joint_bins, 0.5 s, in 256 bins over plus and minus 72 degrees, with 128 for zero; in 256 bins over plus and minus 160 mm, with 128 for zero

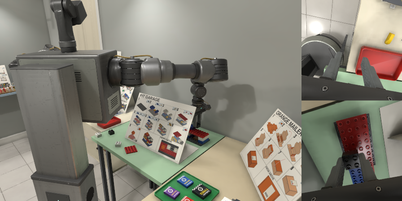R joints 84 66 -104 92 -71 -3 60, 456 -517 96, 0 0 -100, -82 57 1, 31. L joints 98 23 -126 105 -57 0 44, 493 203 108, 0 0 -100, 83 -56 0, 41. Torso joints 782. Base. Camera -718 -524 652, 92 23 -33, 23 -97 -4

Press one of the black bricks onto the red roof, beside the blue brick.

122 126 127 125 134 126 127 0 128 128 128 128 128 128 128 95 128 128 128 128
